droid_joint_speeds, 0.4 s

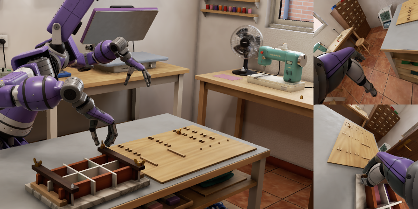R joints 139 113 -98 108 100 -66 -24, 364 -500 96, 0 0 -100, 96 29 0, 17, tips 15 31 125, 21 63 126, 4 63 125, -13 63 122. L joints 58 70 -8 131 63 -89 41, 455 302 121, 0 0 -100, -100 0 0, 96, tips 15 12 123, 21 -106 124, 4 -106 125, -13 -107 122. Torso joints 361. Base. Camera 525 -1984 654, 2 96 -27, 100 0 4

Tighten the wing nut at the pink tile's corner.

[-0.01, 0.00, 0.01, 0.01, -0.03, 0.01, 0.06, 0.93, 0.000, 0.015, -0.001, 0.000, -0.016, -0.001, 0.000, -0.013, 0.000, 0.000, -0.015, 0.000, 0.00, 0.00, 0.00, 0.00, 0.00, 0.00, 0.00, 0.00, 0.000, 0.000, 0.000, 0.000, 0.000, 0.000, 0.000, 0.000, 0.000, 0.000, 0.000, 0.000, 0.000, 0.000, 0.000, 0.000]
